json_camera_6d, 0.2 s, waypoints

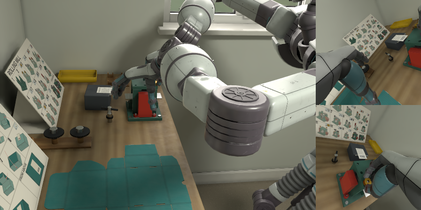R -11 -104 1452, -8 87 49, -78 -36 51, 14, tips 17 41 153, 35 76 154, 9 75 153. L -81 -19 1224, -17 85 50, 91 33 -24, 119, tips 21 13 152, 34 -129 154, 9 -130 155. Base. Camera 758, 5 -88 -47
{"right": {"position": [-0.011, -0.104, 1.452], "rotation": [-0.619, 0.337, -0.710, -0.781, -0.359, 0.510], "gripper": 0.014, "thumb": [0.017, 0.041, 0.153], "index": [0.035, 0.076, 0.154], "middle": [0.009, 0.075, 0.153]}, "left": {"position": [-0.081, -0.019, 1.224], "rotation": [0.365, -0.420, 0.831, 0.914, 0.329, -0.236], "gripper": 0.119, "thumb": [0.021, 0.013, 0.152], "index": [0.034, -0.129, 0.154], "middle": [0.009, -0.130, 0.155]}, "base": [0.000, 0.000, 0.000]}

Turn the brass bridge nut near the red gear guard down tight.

{"right": {"position": [-0.012, -0.104, 1.454], "rotation": [-0.668, 0.317, -0.673, -0.740, -0.381, 0.555], "gripper": 0.001, "thumb": [0.030, 0.073, 0.140], "index": [0.031, 0.060, 0.148], "middle": [0.008, 0.062, 0.148]}, "left": {"position": [-0.081, -0.020, 1.224], "rotation": [0.366, -0.420, 0.831, 0.914, 0.330, -0.236], "gripper": 0.119, "thumb": [0.021, 0.012, 0.153], "index": [0.033, -0.130, 0.154], "middle": [0.009, -0.130, 0.155]}, "base": [0.000, 0.000, 0.000]}
